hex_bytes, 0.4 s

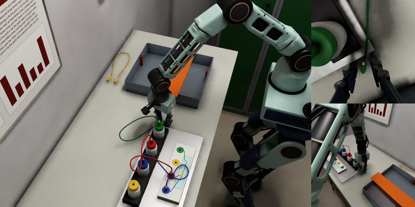R 39 1082 872, 9 99 13, -83 0 56, 33. Base. Camera 1105, 0 74 67, 100 0 0

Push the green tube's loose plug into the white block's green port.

801800806800800800FFF800800800
